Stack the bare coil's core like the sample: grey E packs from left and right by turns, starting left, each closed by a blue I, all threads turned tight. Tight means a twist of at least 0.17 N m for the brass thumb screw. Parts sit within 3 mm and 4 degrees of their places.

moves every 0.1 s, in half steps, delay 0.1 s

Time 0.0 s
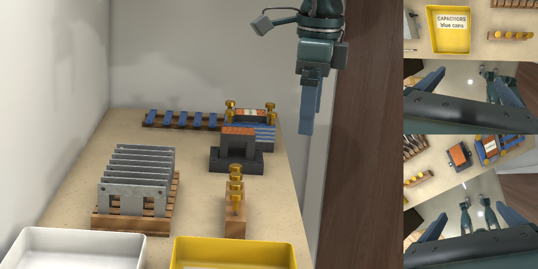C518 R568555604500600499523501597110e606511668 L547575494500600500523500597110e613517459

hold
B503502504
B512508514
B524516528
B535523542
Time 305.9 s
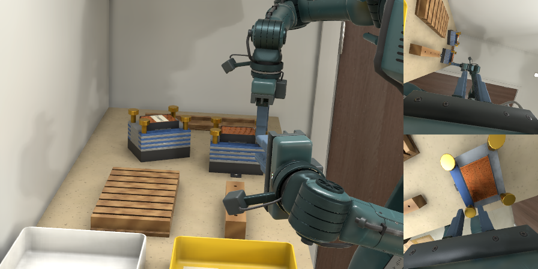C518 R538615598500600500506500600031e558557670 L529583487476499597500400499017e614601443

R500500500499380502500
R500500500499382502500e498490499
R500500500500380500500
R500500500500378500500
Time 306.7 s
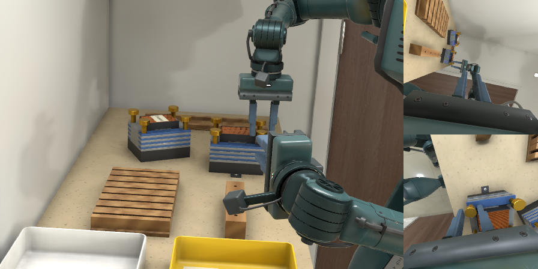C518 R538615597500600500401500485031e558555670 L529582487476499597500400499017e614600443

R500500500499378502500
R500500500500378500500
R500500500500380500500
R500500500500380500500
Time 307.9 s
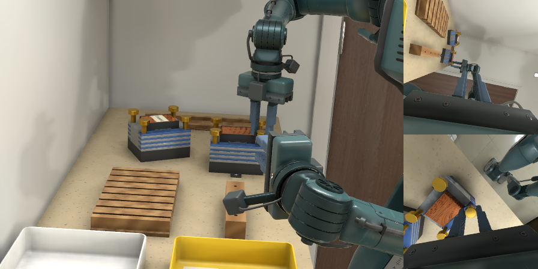C518 R538615597500600500582500442024e557551670 L529583487476499597500400499017e614600443

R500500500500620500500
R500500500500620500500e500500500
R500500500500620500500
R500500500500620500500
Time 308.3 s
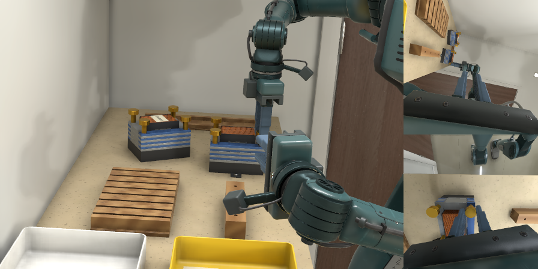C518 R538615597500600500510500401024e557552670 L529582487476499597500400499017e614600443

R500500500500622500500
R499500502500620500500
R499500502500622500500
R499500502500622500500e500500500
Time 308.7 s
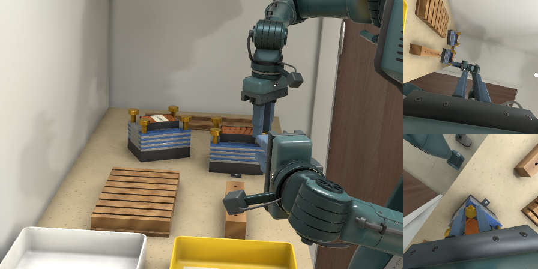C518 R538615597500600500430500429024e557554670 L529582487476499597500400499017e614600443

R499500502500622500500
R499500502500620500500
R501500503500622500500
R501500503500620500500
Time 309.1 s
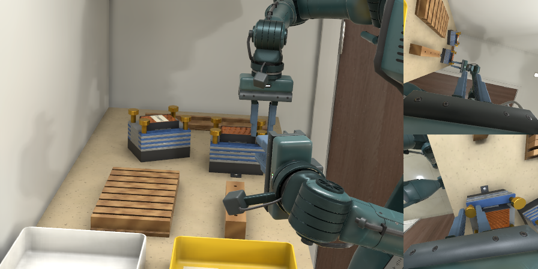C518 R538615597500600500402500522024e558555670 L529582487476499597500400499017e614601443

R501500503501620498500
R502500501501620498500e498500499
R502500501500620500500
R502500501500622500500
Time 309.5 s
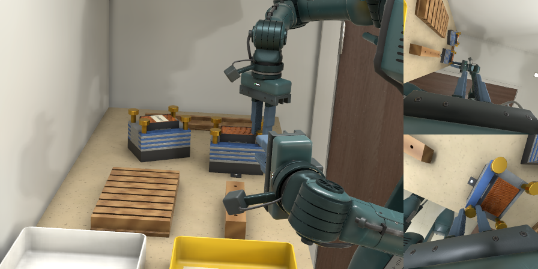C518 R538615597500600500445500583024e558556670 L529582487476499597500400499017e614600443

R502500501498620499500
R502500501498620499500
R502500501500618500500
R502500501501622498500e500502500
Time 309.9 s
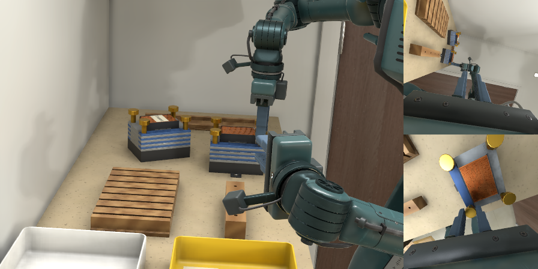C518 R538615597500600500530500595024e559558670 L529583487476499597500400499017e614600443

R500500500501622498500
R500500500500620500500
R500500500500612500500
R500500500500570500500
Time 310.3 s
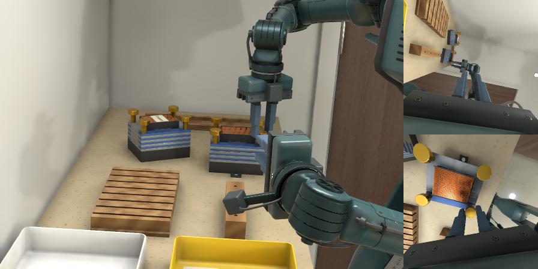C518 R538615597500600500593500536024e559559670 L529583487476499597500400499017e614600443

R500500500500528500500
hold
hold
R500500500500450500510
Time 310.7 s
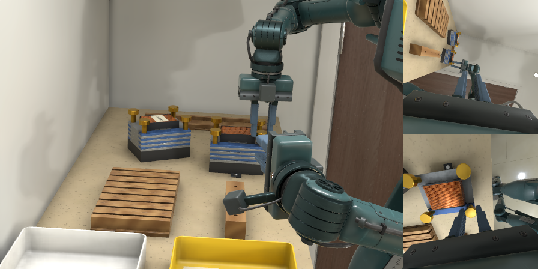C518 R538615597500600500600500505024e559559669 L529583487476499597500400499017e614600443

R500500500500400500507
R500500500500380500500e496486502
R500500500500380500500
R500500500500378500500
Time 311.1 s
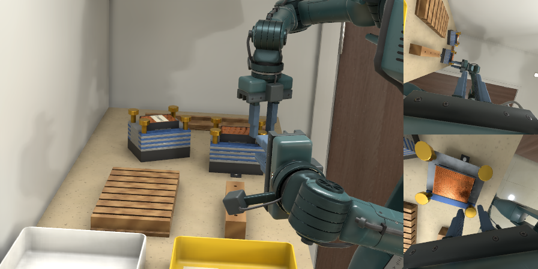C518 R538615597500600500581500558031e559558670 L529583487476499597500400499017e614600443

R500500500500380500500
R500500500500380500500
R500500500500380500500
R500500500500380500500
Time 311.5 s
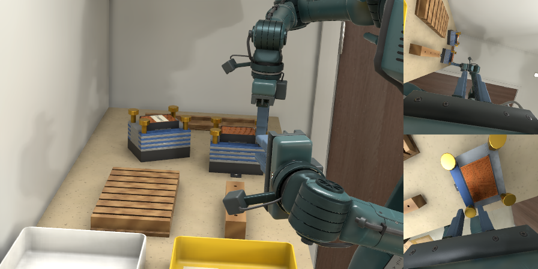C518 R538615597500600500505500600031e558557670 L529582487476499597500400499017e614600443

R500500500500380500500e496488500
R500500500500378500500
R500498500500378500500
R502500501500380500500
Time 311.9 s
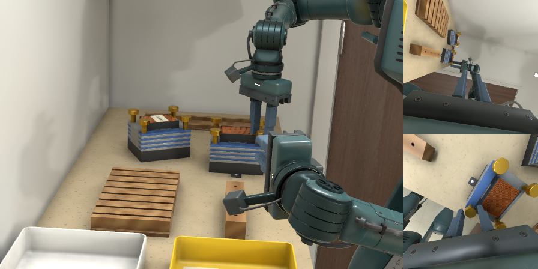C518 R538615597500600500426500567031e558555670 L529583487476499597500400499017e614601443

R500500500500380500500
R500500500500380500500
R500500500500380500500
R500500500500380500500e497490501
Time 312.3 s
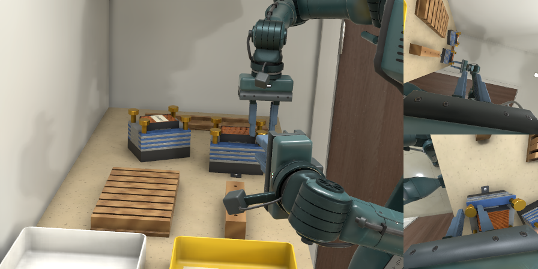C518 R538615597500600500401500484031e558555670 L529582487476499597500400499017e614601443

R500500500500380500500
R500500500500380500500
R500500500500380500500
R500500500500380500500
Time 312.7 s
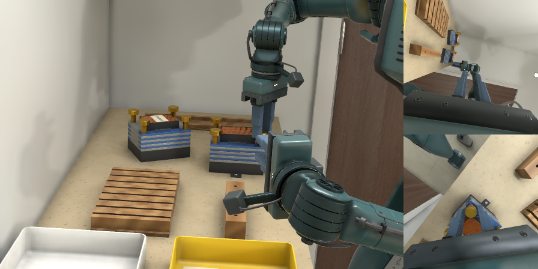C518 R538615597500600500449500414031e557553670 L529582487476499597500400499017e614600443

R500500500500378500500
R500500500499380502500e501490503
R500500500497380501500
R500500500500380500500
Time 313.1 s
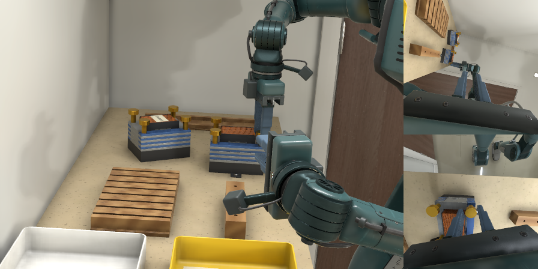C518 R538615597500600500535500406031e557552670 L529582487476499597500400499017e614600443

R500500500500398500485
R500500500500480500500
R499500502500568500500
R500500500500610500500e500502500
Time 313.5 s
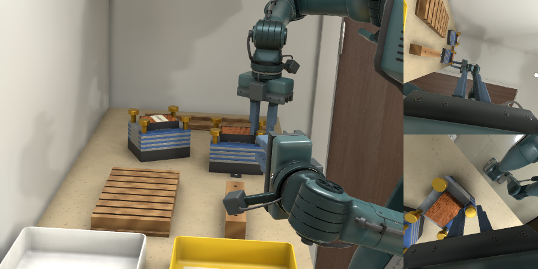C518 R538615597500600500581500442025e557552670 L529583487476499597500400499017e614600443

R500500500501618498500
R500500500501620498500
R500500500500620500500
R500500500500620500500
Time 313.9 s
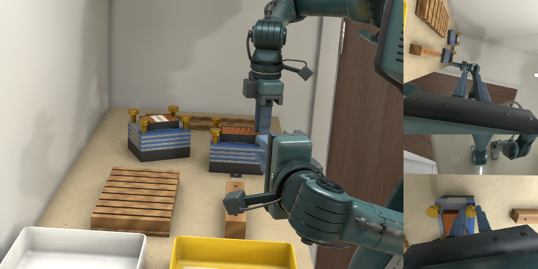C518 R538615597500600500510500401024e557553670 L529583487476499597500400499017e614600443

R500500500500620500500e500498500
R500500500500620500500
R500500500500622500500
R500500500500622500500
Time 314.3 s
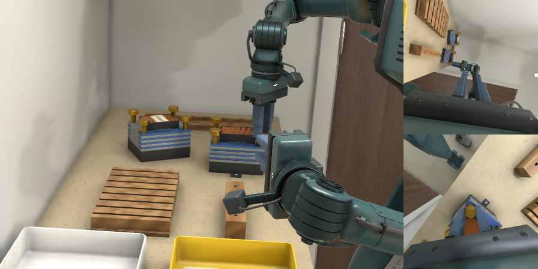C518 R538615597500600500430500429024e557553670 L529582487476499597500400499017e614600443

R500500500501620498500
R502500501501618498500
R502500501500620500500
R502500501500622500500e502502501
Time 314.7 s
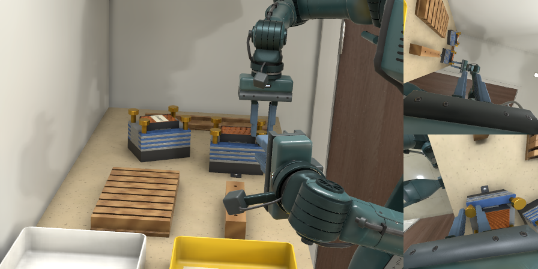C518 R538615597500600500400500510024e558555670 L529583487476499597500400499017e614600443

R502500501500620500500
R502500501501620498500
R502500501501620498500
R502500501500620500500e502502501
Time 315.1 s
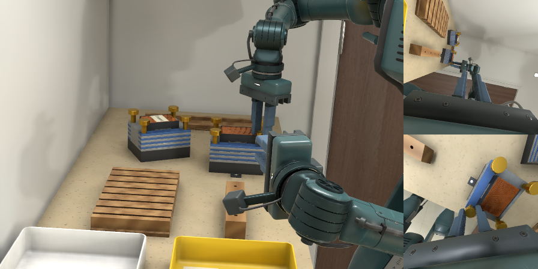C518 R538615597500600500445500584024e558556670 L529583487476499597500400499017e614600443

R502500501500622500500
R502500501500620500500
R502500501498620499500
R502500501498622499500
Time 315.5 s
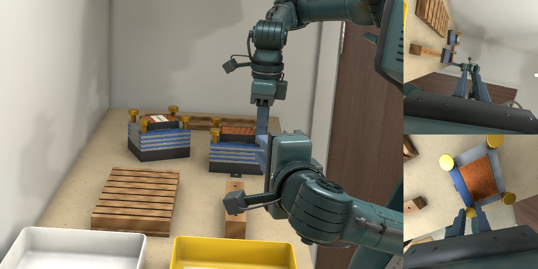C518 R538615597500600500541500591024e559558670 L529583487476499597500400499017e614600443

R502500501500620500500e500500500
R500500500501620498500
R500500500501612498500
R500500500500570500500
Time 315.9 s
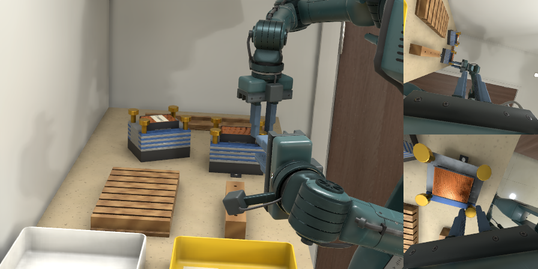C518 R538615597500600500593500536024e559558670 L529583487476499597500400499017e614600443

R502500501500526500500
hold
hold
R500500500500450500510
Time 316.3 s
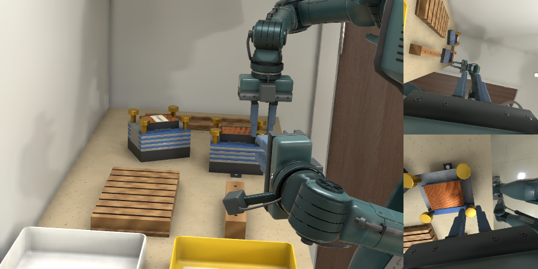C518 R538615597500600500600500505024e559559670 L529583487476499597500400499017e614600443

R500500500500402500507
R500500500500382500500
R500500500500380500500
R500500500500380500500e498490503
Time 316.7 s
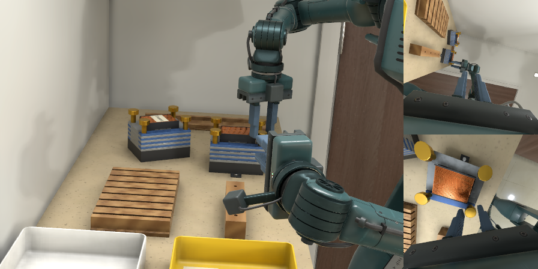C518 R538615597500600500581500559031e559559669 L529582487476499597500400499017e614600443

R500500500500380500500
R500500500500382500500
R500500500498380499500
R500500500498380499500
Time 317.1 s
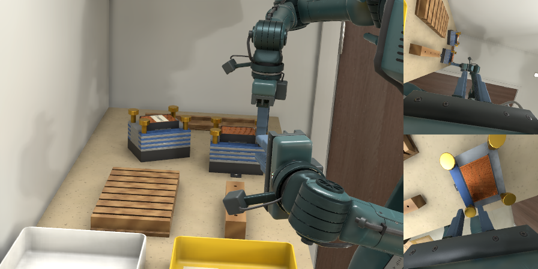C518 R538615597500600500506499600031e558557670 L529582487476499597500400499017e614600443

R500500500500382500500e496488500
R500500500499380502500
R500500500499380502500
R500500500500380500500
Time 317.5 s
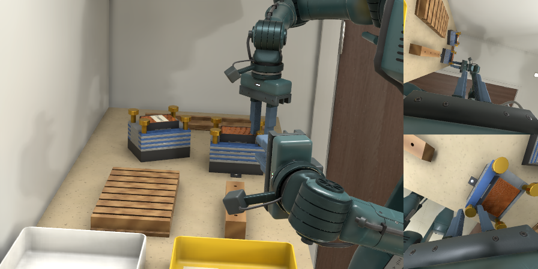C518 R538615597500600500426500568031e558555670 L529582487476499597500400499017e614600443

R500500500500380500500
R500500500500380500500
R500500500500380500500
R500500500500380500500e496490500
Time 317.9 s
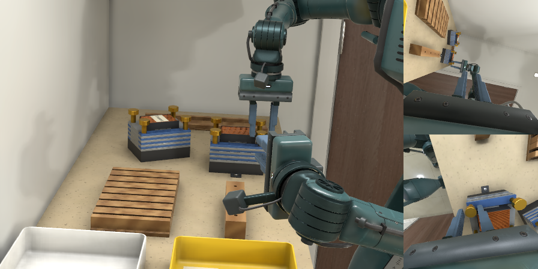C518 R538615597500600500401500486031e558555670 L529583487476499597500400499017e614600443

R500500500499380502500
R500500500499382502500
R500500500500396500483
R500500500500478500500
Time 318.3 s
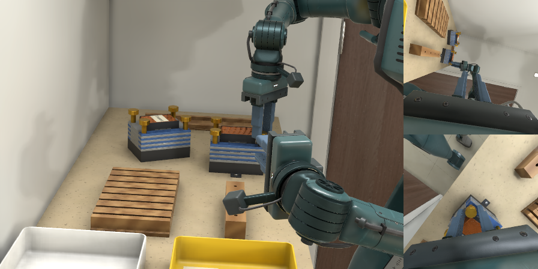C518 R538615597500600500448500415031e558553670 L529582487476499597500400499017e614601443

R500500500500568500500
R500500500500612500500e500500500
R500500500500620500500
R500500500501620498500
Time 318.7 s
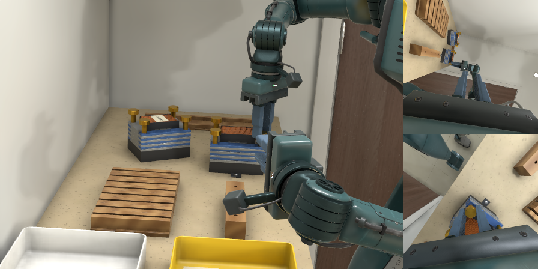C518 R538615597500600500428500431024e557554670 L529582487476499597500400499017e614601443

R502500501501620498500
R502500501501620498500
R502500501501620498500
R502500501501622498500e500502500
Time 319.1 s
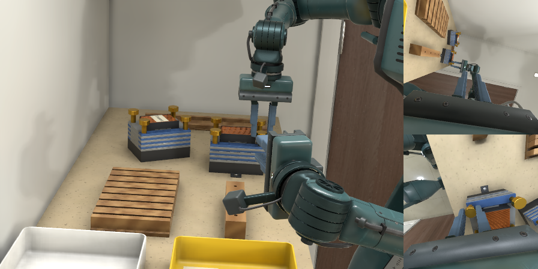C518 R538615597500600500401500512024e558555670 L529583487476499597500400499017e614601443

R502500501501622498500
R502500501501620498500
R502500501500620500500
R502500501500622500500
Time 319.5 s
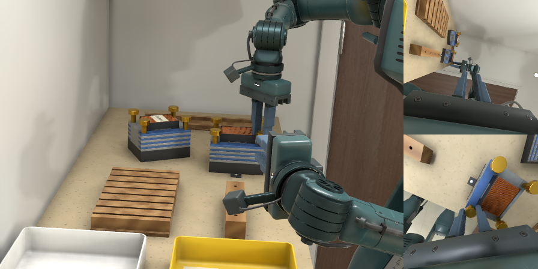C518 R538615597500600500446500584024e558556670 L529583487476499597500400499017e614600443

R502500501498620499500e503500499
R500500500498622499500
R497500501500622500500
R499500502501622498500
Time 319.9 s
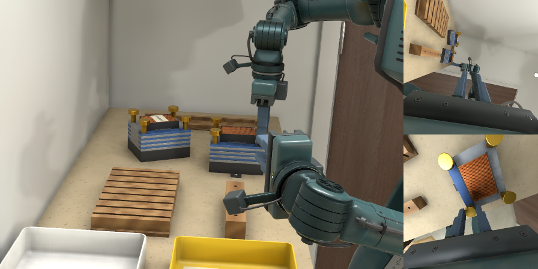C518 R538615597500600500531500595024e559557670 L529582487476499597500400499017e614600443

R499500502500614500500
R499502502500574500500
R502502501500530500500
R502502501
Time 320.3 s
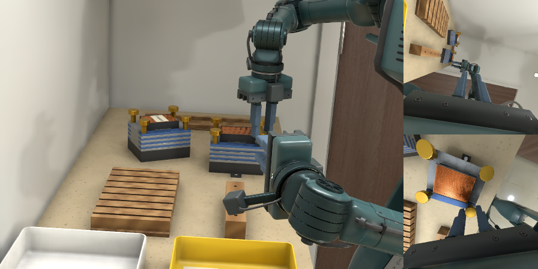C518 R538615597500600500587500549024e559559670 L529583487476499597500400499017e614600443

hold
R502502501500504500500
R500502500501524498500
R500502500501544498500
